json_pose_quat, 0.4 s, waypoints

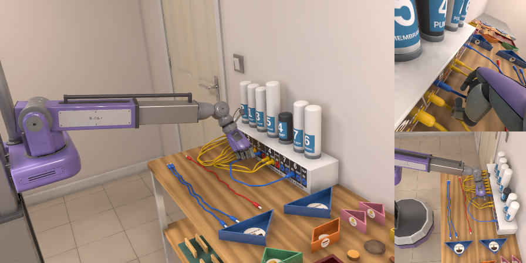R 793 -213 37, 28 14 -95, -3 -99 -15, 5, tips 18 31 104, 18 65 105, 6 36 87, -9 31 78, -18 32 70. Base. Camera 30 -1441 767, 38 85 -38, 89 -44 -11
{"arm": {"position": [0.793, -0.213, 0.037], "rotation": [0.074, -0.987, 0.025, -0.141], "gripper": 0.005, "thumb": [0.018, 0.031, 0.104], "index": [0.018, 0.065, 0.105], "middle": [0.006, 0.036, 0.087], "ring": [-0.009, 0.031, 0.078], "little": [-0.018, 0.032, 0.070]}, "base": [0.000, 0.000, 0.000]}

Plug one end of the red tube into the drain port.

{"arm": {"position": [0.754, -0.226, 0.064], "rotation": [0.065, -0.977, 0.136, -0.148], "gripper": 0.006, "thumb": [0.018, 0.029, 0.104], "index": [0.018, 0.065, 0.104], "middle": [0.006, 0.037, 0.087], "little": [-0.018, 0.033, 0.070]}}
